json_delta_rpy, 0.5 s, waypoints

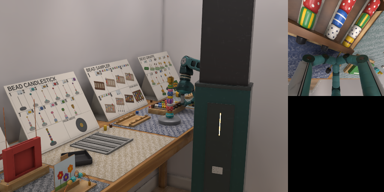R 280 261 33, 32 -4 -95, 93 -14 33, 0, tips 0 -9 136, 7 4 136, -7 4 136. Base. Camera -1734 -240 560, 91 34 -23, 36 -93 1

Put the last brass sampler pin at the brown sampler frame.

{"arm": {"position": {"x": -0.1, "y": -0.2, "z": -0.1}, "grip": 0.13, "thumb": {"thumb_x": 0.0, "thumb_y": -8.6, "thumb_z": 0.8}, "index": {"index_x": 8.9, "index_y": 5.1, "index_z": 0.6}, "middle": {"middle_x": -7.5, "middle_y": 4.5, "middle_z": 0.4}}, "base": {"forward": 0.1, "left": 0.0, "turn_left": 0.0}}
